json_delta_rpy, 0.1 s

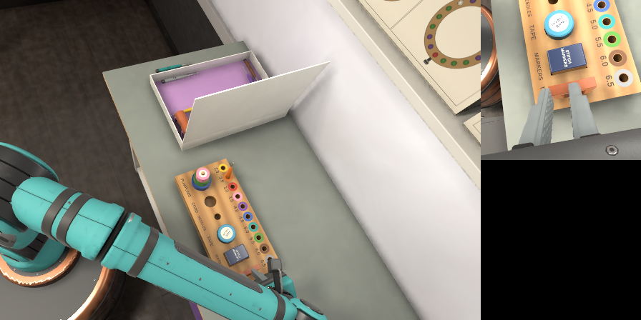R 453 -533 906, 16 55 -82, 97 -25 2, 19. Camera 230 -516 1743, 43 25 -87, 74 -64 18

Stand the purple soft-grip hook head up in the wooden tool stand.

{"arm": {"position": {"x": -5.8, "y": 25.9, "z": 5.3}, "rotation": {"roll": -3.4, "pitch": 0.5, "yaw": -0.4}}}
